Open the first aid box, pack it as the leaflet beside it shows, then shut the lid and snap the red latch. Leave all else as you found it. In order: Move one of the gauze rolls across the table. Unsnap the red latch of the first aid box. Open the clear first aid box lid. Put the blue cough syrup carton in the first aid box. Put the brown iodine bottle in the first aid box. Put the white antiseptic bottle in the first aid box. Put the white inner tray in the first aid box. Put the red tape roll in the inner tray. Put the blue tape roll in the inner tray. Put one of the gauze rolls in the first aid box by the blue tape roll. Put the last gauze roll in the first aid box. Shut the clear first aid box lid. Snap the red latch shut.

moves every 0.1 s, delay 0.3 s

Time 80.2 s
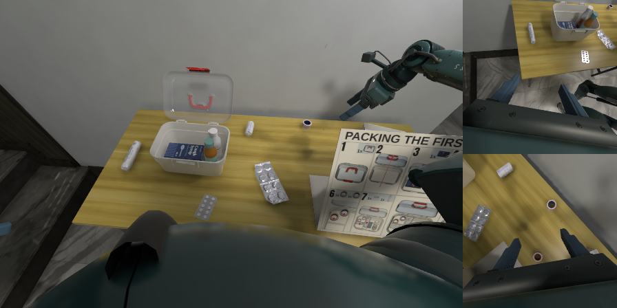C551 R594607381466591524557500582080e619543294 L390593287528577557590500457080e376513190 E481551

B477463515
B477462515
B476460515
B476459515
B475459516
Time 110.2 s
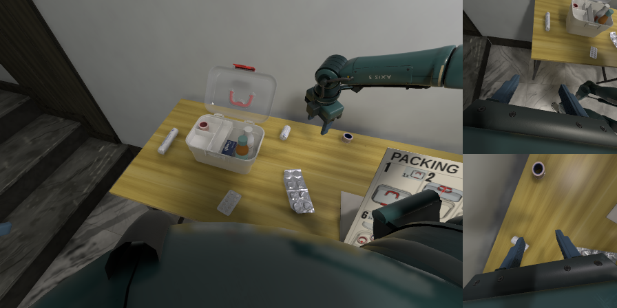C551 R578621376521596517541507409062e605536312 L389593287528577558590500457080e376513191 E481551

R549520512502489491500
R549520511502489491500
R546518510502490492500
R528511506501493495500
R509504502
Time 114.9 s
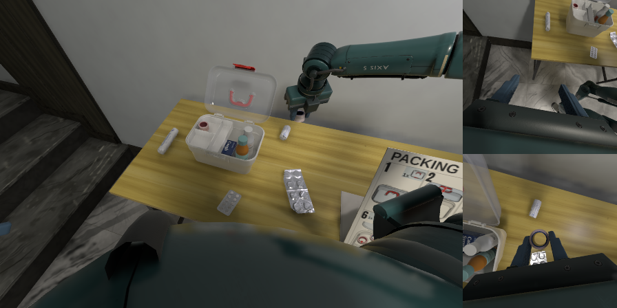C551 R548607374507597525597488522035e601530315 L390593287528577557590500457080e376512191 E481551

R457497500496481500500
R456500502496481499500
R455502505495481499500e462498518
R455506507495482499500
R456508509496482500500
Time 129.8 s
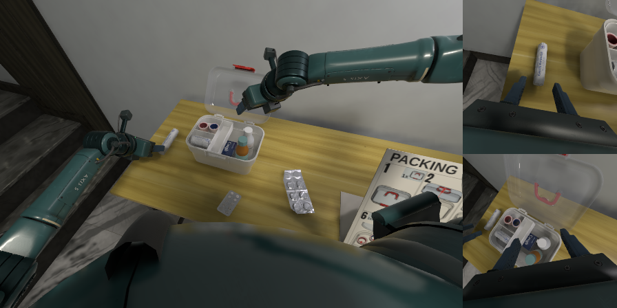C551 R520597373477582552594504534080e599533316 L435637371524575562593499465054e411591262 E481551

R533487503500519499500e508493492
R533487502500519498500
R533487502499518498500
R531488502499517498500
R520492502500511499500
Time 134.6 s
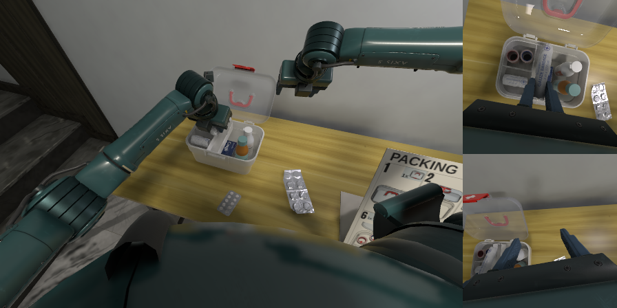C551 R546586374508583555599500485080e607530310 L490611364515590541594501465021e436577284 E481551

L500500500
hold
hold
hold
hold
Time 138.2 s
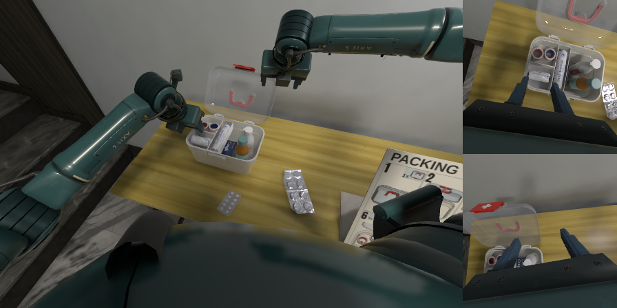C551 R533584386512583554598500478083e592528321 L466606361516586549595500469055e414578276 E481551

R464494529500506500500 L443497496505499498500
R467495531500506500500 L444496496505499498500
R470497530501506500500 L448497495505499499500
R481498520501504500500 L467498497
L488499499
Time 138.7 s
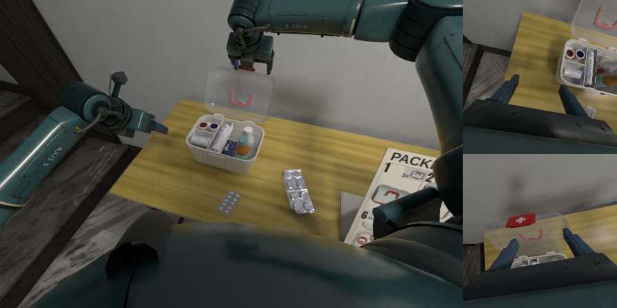C551 R514581401518583552595500468090e566527331 L437604359518580557595500470081e396579262 E481551

hold
L501500500500500500500
L500501500
hold
hold
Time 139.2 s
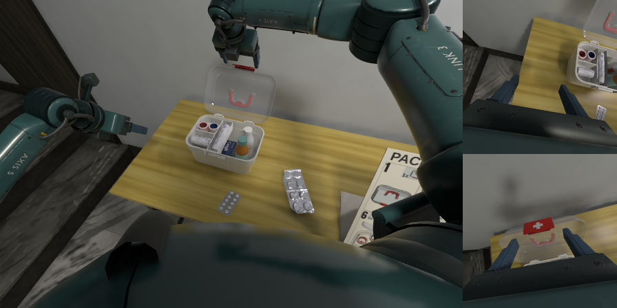C551 R510581406520583552593500464090e557528332 L428604358518579559595500470081e392578257 E481551

R502507506500500500491
R503514511
R504518512
R504516511500499500500
R503509507
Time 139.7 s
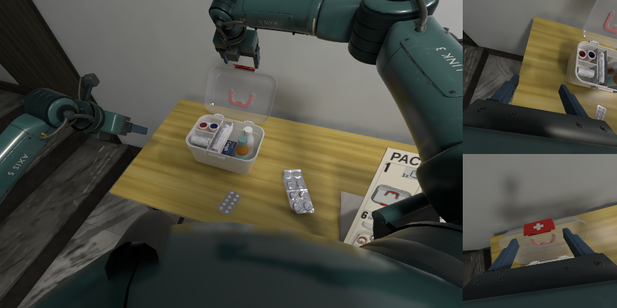C551 R510583409520583552593500464081e556530332 L428604358518579559595500470081e392578257 E481551

hold
hold
R500500500500500500483
hold
hold
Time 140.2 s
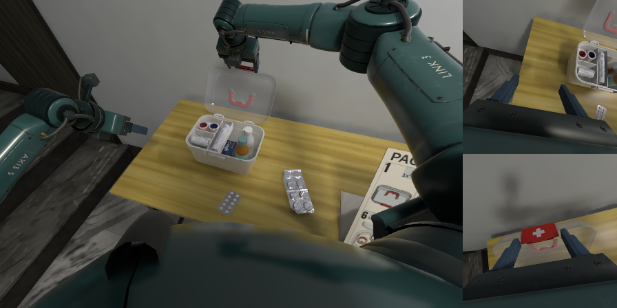C551 R511587412519583552594500465081e555532332 L428604358518579559595500470081e392578257 E481551

hold
R499499498
R495491488501500500500
R491483476502500499500
R487479467502500500500
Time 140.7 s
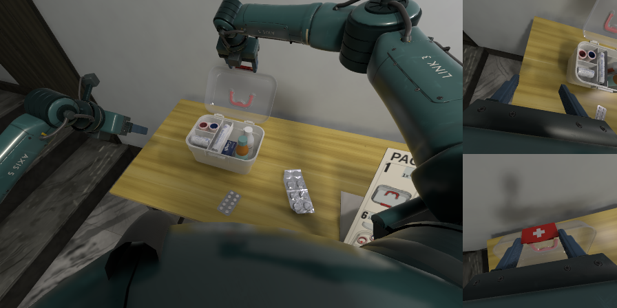C551 R511587411520583552594500465072e555532332 L428604358518579559595500470081e392578257 E481551

R486480463502500500500
R484485460502500500500e507484497
R483489458502500500507
R483494456502500500500
R483499457502500500500
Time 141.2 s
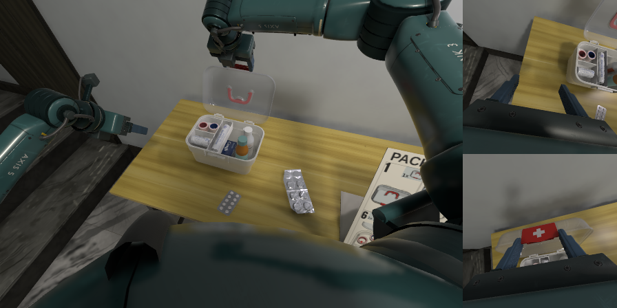C551 R505578395521580556594500465072e560525331 L428604358518579559595500470081e392578257 E481551

R483504457502500500500
R482509457502500500500
R482515458502500500500
R484519460503500500500
R485524463e479507501
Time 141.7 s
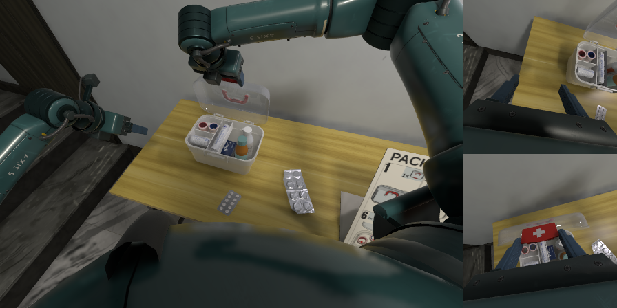C551 R497579372523577559594499465073e557523331 L428604358518579559595500470081e392578257 E481551

R486529465502499500500e478511501
R487533468502499500500
R488536472502499500500
R490539476502499500500
R491540479502499500500
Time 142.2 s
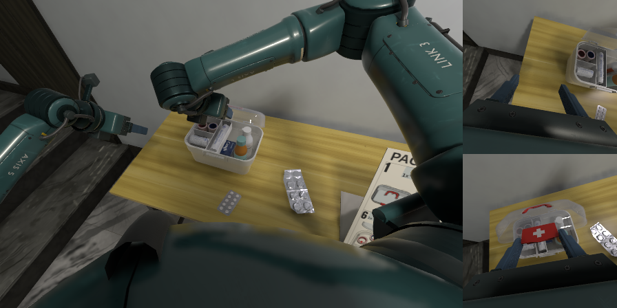C551 R490592354524574562593499464073e547529332 L428604358518579559595500470081e392578258 E481551

R494535485
R496528490501499500500
R497523493
R497521494
R498516496500500500500
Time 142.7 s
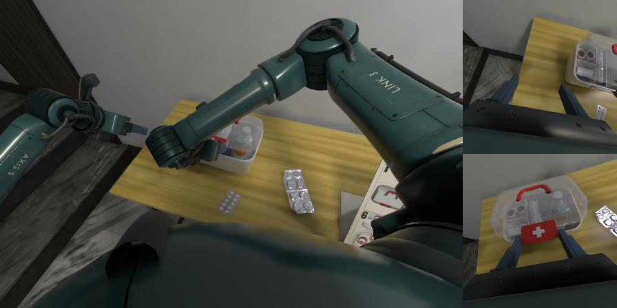C551 R486610344525571565594500465073e537541331 L428604358518579559595500470081e392578257 E481551

R499511498
R499507499e496500499
R499504499e496499499
R499502499
R500502500
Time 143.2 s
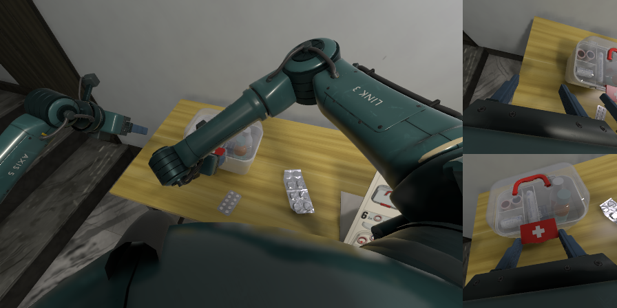C551 R486618343525571566594500465073e534545330 L428604358518579559595500470081e392578257 E481551

R500502500
R500502500
R500503500
hold
R500502500
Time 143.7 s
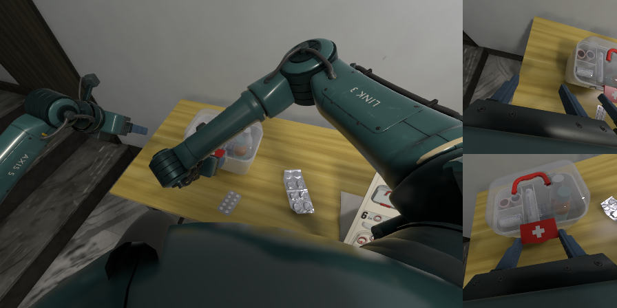C551 R485619343525571566593500464073e533546329 L428604358518579559595500470081e392578257 E481551

hold
hold
hold
R500502500500499500510
R500502500500499500505
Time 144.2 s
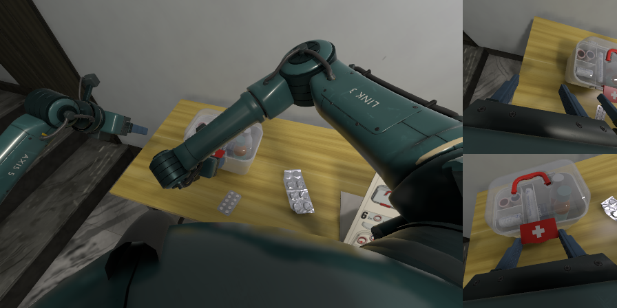C551 R485620343525571566593500464073e533546329 L428604358518579559595500470081e392578257 E481551

hold
hold
R500496500
R501492502
R502488503
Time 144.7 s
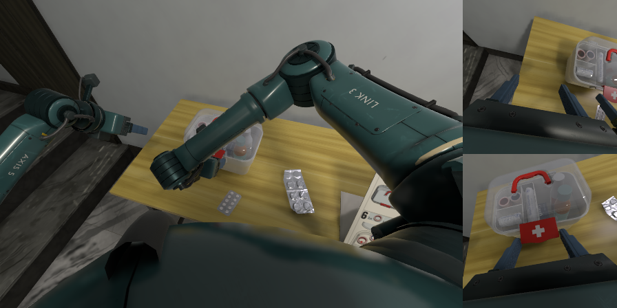C551 R485620342525570566594500465078e533546329 L428604358518579559595500470081e392578257 E481551

R502487503
R501490503
R500495502
hold
hold
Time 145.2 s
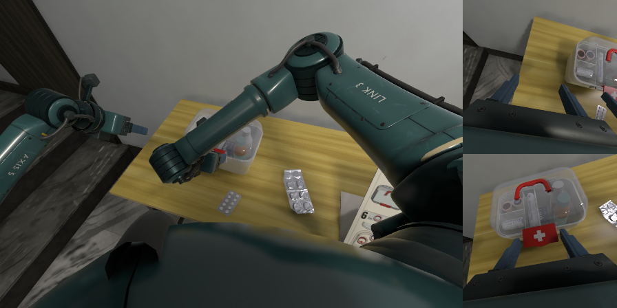C551 R486615344525571566594500465078e535543330 L428604358518579559595500470081e392578257 E481551

R500500500500500500480
hold
hold
hold
R500501499
R500507498
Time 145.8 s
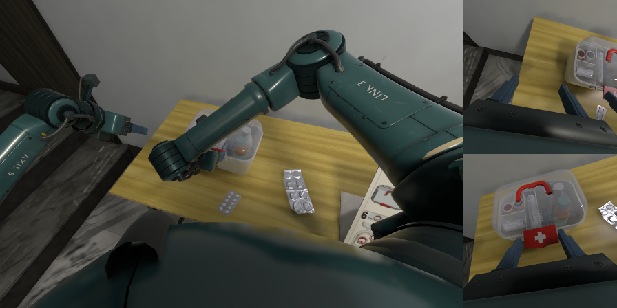C551 R486615344525571566594500465062e535543330 L428604358518579559595500470081e392578257 E481551

R499513498
R499516498
R499516499
R500516501
R501516503
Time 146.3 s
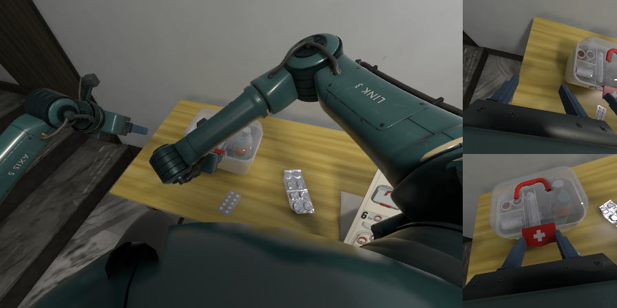C551 R486618343525571566594500465058e534546330 L428604358518579559595500470081e392578257 E481551

R502515504
R503512505
R503509506
R502506506
R501504504
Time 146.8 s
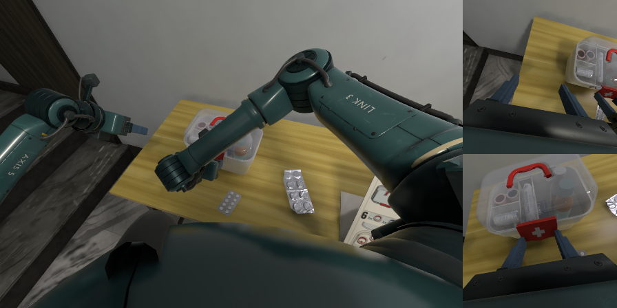C551 R486626344525571566594500465058e534550329 L428604358518579559595500470081e392578257 E481551

hold
hold
hold
R497495491500500500540
R493490482500500500540
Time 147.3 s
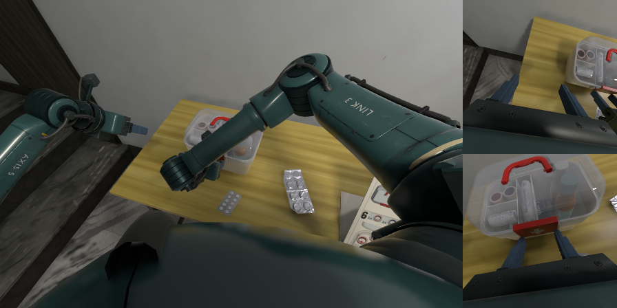C551 R487629346525571566594500465058e534551329 L428604358518579559595500470081e392578257 E481551

R489484475500500500540
R489479475500500500540
R490476475e488490498
R491477477e488488498
R495486485
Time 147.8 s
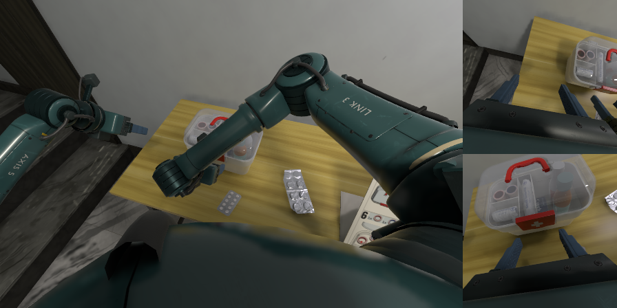C551 R484624339525571566594500465084e530550328 L428604358518579559595500470081e392578257 E481551

R498495494
hold
hold
hold
hold
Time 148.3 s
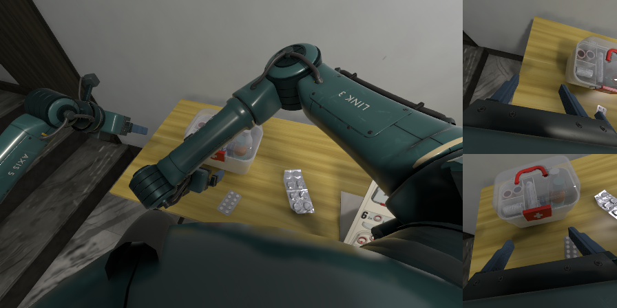C551 R481616331525571566594500465110e527547327 L428604358518579559595500470081e392578257 E481551

hold
hold
hold
hold
hold
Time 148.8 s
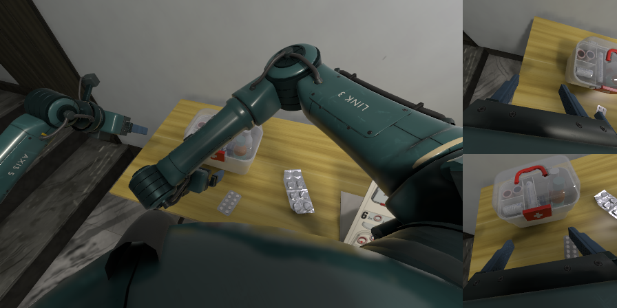C551 R481616331525571566594500465110e527547327 L428604358518579559595500470081e392578257 E481551

hold
hold
hold
hold
hold
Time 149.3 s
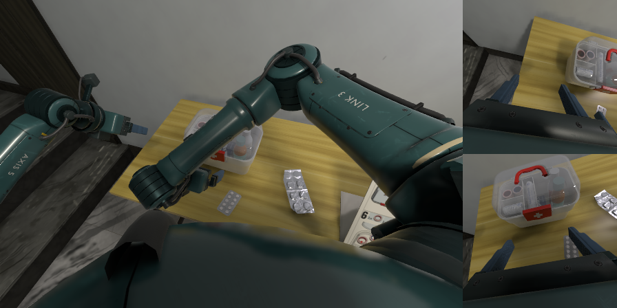C551 R481616331525571566594500465110e527547327 L428604358518579559595500470081e392578257 E481551

done
